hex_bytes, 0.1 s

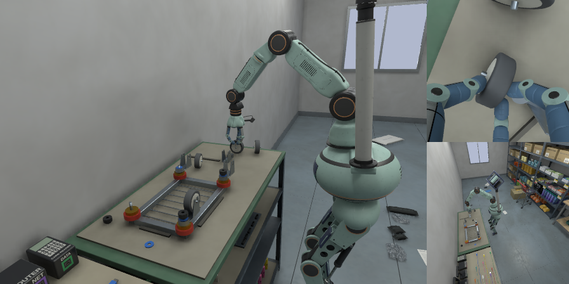R 100 531 1451, 0 100 -1, -39 0 -92, 22, tips 0 -23 147, 12 12 144, -11 12 144. Base. Camera 607, -2 34 94, 100 4 0

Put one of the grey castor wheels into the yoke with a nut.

8088117998008017DEF35800800800800800800800800800800800800
